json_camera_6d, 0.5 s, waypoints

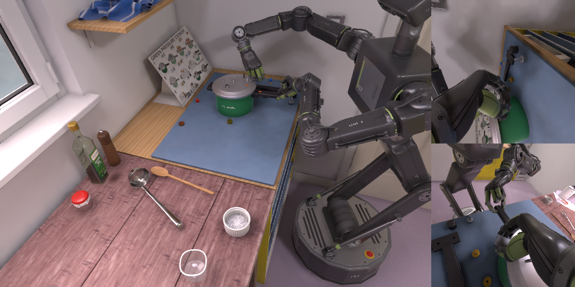R 212 -323 1415, 32 66 68, 27 63 -73, 22, tips 14 27 124, 24 63 125, 6 64 125, -9 40 60, -21 40 54. L 298 -222 1351, -62 36 69, -38 64 -67, 24, tips 15 -25 124, 24 -65 125, 6 -64 125, -10 -40 61, -21 -39 55. Base. Camera 877, -7 -74 -67
{"right": {"position": [0.212, -0.323, 1.415], "rotation": [0.908, -0.418, -0.025, 0.270, 0.629, -0.729], "gripper": 0.022, "thumb": [0.014, 0.027, 0.124], "index": [0.024, 0.063, 0.125], "middle": [0.006, 0.064, 0.125], "ring": [-0.009, 0.040, 0.060], "little": [-0.021, 0.040, 0.054]}, "left": {"position": [0.298, -0.222, 1.351], "rotation": [0.686, 0.679, 0.261, -0.375, 0.638, -0.672], "gripper": 0.024, "thumb": [0.015, -0.025, 0.124], "index": [0.024, -0.065, 0.125], "middle": [0.006, -0.064, 0.125], "ring": [-0.010, -0.040, 0.061], "little": [-0.021, -0.039, 0.055]}, "base": [0.000, 0.000, 0.000]}

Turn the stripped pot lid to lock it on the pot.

{"right": {"position": [0.216, -0.298, 1.386], "rotation": [0.944, -0.226, -0.238, -0.027, 0.670, -0.742], "gripper": 0.007, "thumb": [0.019, 0.058, 0.111], "index": [0.021, 0.046, 0.119], "middle": [0.006, 0.048, 0.118], "ring": [-0.010, 0.041, 0.057], "little": [-0.021, 0.041, 0.051]}, "left": {"position": [0.298, -0.223, 1.351], "rotation": [0.686, 0.679, 0.262, -0.375, 0.639, -0.672], "gripper": 0.009, "thumb": [0.018, -0.057, 0.112], "index": [0.022, -0.049, 0.120], "middle": [0.005, -0.047, 0.117], "ring": [-0.011, -0.041, 0.056], "little": [-0.021, -0.040, 0.052]}, "base": [0.000, 0.000, 0.000]}
